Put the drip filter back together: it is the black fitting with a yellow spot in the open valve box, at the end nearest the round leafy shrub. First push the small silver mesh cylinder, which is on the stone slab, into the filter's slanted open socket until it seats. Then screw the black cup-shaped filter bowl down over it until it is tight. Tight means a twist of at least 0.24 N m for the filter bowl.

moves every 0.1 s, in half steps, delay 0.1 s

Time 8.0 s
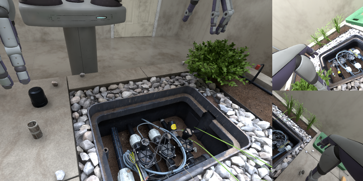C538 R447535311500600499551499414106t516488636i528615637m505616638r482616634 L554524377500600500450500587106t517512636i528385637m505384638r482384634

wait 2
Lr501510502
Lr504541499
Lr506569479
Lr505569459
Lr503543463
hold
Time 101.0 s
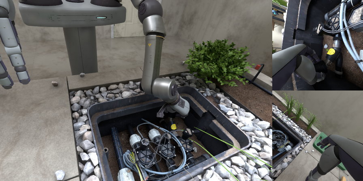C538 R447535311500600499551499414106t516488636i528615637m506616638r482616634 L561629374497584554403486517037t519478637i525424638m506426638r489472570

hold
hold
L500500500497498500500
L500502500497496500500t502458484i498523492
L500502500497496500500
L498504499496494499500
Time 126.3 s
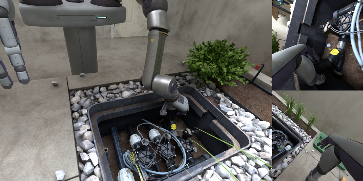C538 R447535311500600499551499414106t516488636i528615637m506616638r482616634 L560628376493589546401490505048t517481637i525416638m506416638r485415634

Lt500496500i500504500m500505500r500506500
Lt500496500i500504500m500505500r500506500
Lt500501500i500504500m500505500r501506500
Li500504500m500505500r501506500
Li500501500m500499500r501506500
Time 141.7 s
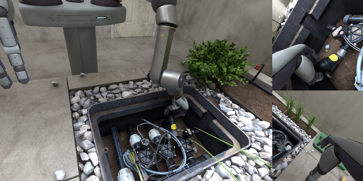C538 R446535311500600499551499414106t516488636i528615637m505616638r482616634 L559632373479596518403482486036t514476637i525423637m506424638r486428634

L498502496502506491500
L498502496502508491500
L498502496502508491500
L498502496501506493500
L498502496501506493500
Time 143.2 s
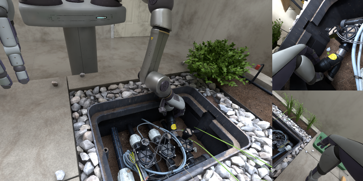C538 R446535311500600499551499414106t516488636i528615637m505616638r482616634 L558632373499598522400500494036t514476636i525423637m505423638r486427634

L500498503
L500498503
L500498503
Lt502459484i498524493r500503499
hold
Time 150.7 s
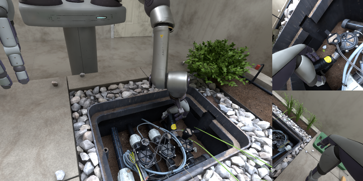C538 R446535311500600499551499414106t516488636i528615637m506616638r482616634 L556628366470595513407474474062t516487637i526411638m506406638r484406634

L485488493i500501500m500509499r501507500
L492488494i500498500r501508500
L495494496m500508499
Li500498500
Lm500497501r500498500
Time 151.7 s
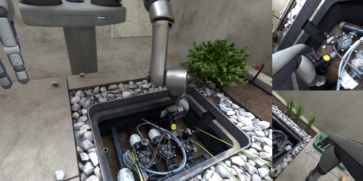C538 R446535311500600499551499414106t516488636i528615637m505616638r482616634 L554625364469594513407474474060t517487637i526411638m506411638r485411633

L535534523
L518548525
L498550522
L482538513
L476518504
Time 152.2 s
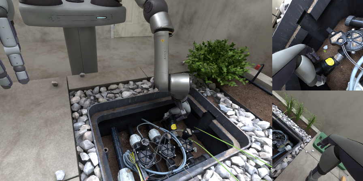C538 R446535311500600499551499414106t516488636i528615637m505616638r482616634 L559635370469594513407473473060t517487637i526411638m506410638r485410633

L480500497
L492486491
L503480490
L504474488
R500500500 L503472487i500504500
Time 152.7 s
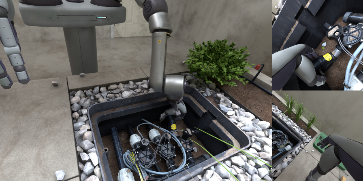C538 R446535311500600499551499414106t516488636i528615637m505616638r482616634 L557634369469594513407473473063t517487637i526407638m505408638r485408634

L496474486i500505500m500504499
L488476486i499506500m500506499r500504500
L479482488i499506499r500505500
L475486490m500507499r501506500
L481488492m500508499
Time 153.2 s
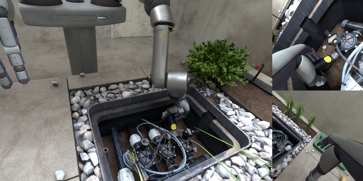C538 R446535311500600499551499414106t516488636i528615637m505616638r482616634 L556627365470595513407474474062t517487637i526412638m506406638r484406634

L489488494i500499500m500510499r501508500
L512498502i500498501m500510499
L534514512i500497501
L535534523m500499500r500501500
L520548526m500496501r500497500
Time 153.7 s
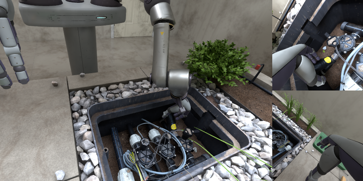C538 R446535311500600499551499414106t516488636i528615637m505616638r482616634 L558627365470594513407474474057t516487637i526411638m506415637r485414634

L500548523m500495501
L482538513r500497500
L476518504
L477500497r500499500
L490484490
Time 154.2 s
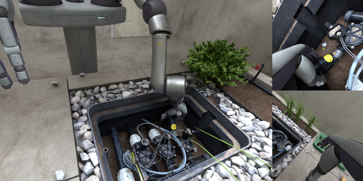C538 R446535311500600499551499414106t516488636i528615637m506616638r482616634 L556637370469594513407474473060t517487637i526410638m505410638r485410634

L502480488
L506474487i500505499
L504470485i499506499
R500500500 L497470485i499508499m500504498
L490474484i499508500m500506498r500505500
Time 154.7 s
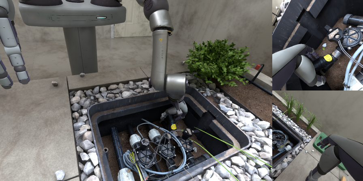C538 R446535311500600499551499414106t516488636i528615637m506616638r482616634 L557632368469594513408473473065t517487637i526406638m506405639r484406634

L481478485i499509500m500508498
L476482486i499509500m500511498r501509499
L482484488i499508500m500511499r501510499
L489482488m500513499r501512499
L510494500i500501500m500513499r501511499
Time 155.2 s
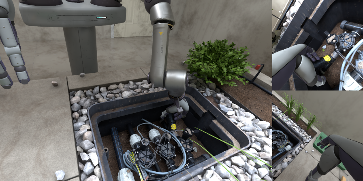C538 R446535311500600499551499414106t516488636i528615637m505616638r482616634 L555626364470595513407474474060t516487637i526415638m506406638r484406634

L533514513i500496500r501508499
R500500500 L537534522m500499500r500499500
L521546525i500496500m500494501r500495501
L507542523495496503500m500493501r499494501
L496526515488492508500
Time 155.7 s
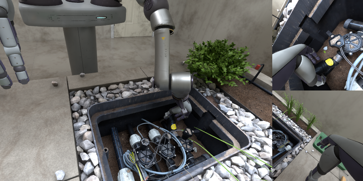C538 R446535311500600499551499414106t516488636i528615637m506616638r482616634 L560633369469594513408473473058t517487637i526411638m505413637r485412633

L495510506491492508500
hold
hold
Lt500497500i500502500m500502500r500502500
Lt500494500i500505500m500505500r500505500
hold
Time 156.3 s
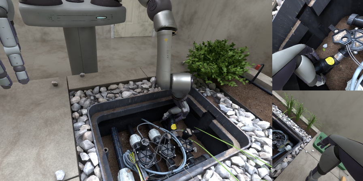C538 R446535311500600499551499414106t516488636i528615637m506616638r482616634 L559635370464593506410467471058t517486637i526411638m506411638r485411634

Lt500495500i500505500m500505500r500505500
Lt500496500i500505500m500505500r500505500
Lt500496500m500505500r500505500
Lt500496500i500504500m500505500r500505500
Lt500496500i500499500m500505500r500505500
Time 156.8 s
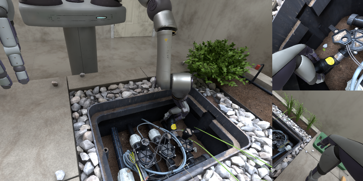C538 R446535311500600499551499414106t516488636i528615637m505616638r482616634 L559635370464593506410467471043t517479637i525418638m505419638r486419634

Lt500499500i500501500m500501500r500504500
Lt501484496i499510498m500504498
Lt503468491i498519496m500509497r500505499
Lt504460486i498523494m500513496r501507498
Lt504462486
Lt505461485i498524493m500514495
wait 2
L500500500501500496500
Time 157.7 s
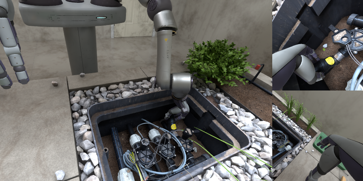C538 R446535311500600499551499414106t516488636i528615637m506616638r482616634 L559635370464593507410467471038t516475636i525420638m505421638r486422634

L498500499501502493500
L498500499500504490500
L498498499502504488500
L498498499503504490500
L498500499503506490500
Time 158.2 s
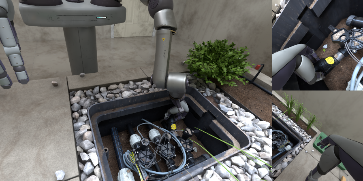C538 R446535311500600499551499414106t516488636i528615637m506616638r482616634 L559635370471595508407474474037t516474636i525420638m506421638r486422634

L498500499503506487500
L498498499503504487500
L498500499502504491500
L498500499501504493500
L500500497502502494500
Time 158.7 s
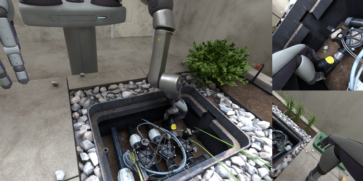C538 R446535311500600499551499414106t516488636i528615637m506616638r482616634 L559635370479597510404482477037t516474636i525420638m505421638r486422634

L500500497502502494500
L498500499502502494500
L500498500502502494500
L500500497502502494500
L500500497502502494500
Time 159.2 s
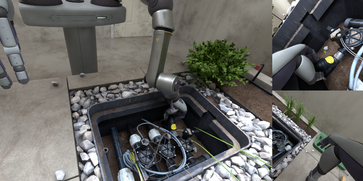C538 R446535311500600499551499414106t516488636i528615637m505616638r482616634 L559635370483598511403485479037t516474636i525420638m506421638r486422634

L500498497502502494500
L501498498502502494500t506463486i498525493m500515495r500507498
L501498498502502494500
L500498497502502494500
L500498497502504491500
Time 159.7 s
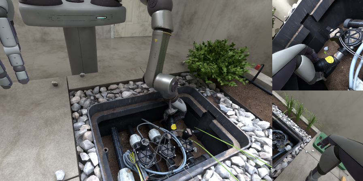C538 R446535311500600499551499414106t516488636i528615637m506616638r482616634 L559635370486598512403488480037t516474636i525420638m505421638r486422634

L498498499502504488500
L498498499503506487500
L498498496503506487500
L500498497503504490500
L500498497
